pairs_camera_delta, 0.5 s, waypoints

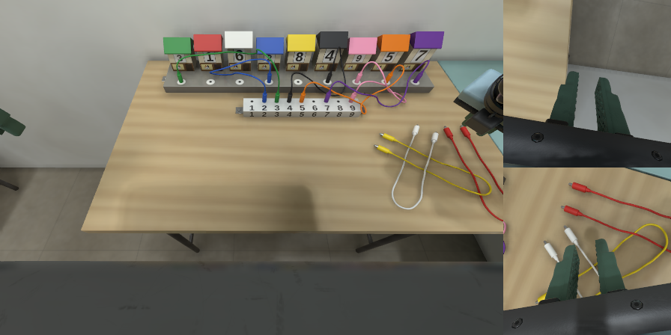R 447 -84 419, 48 14 86, 54 73 -42, 20. L -390 -65 334, 1 42 91, -100 -7 4, 20. Base. Head 0 60. Camera 441, 0 -50 -87

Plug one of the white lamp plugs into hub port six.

R: position x=-4 y=+19 z=+6 rotation rx=+6.6 ry=-2.1 rz=-19.2 | L: position x=+0 y=+0 z=+0 | head pan=-0.2 tilt=-0.1
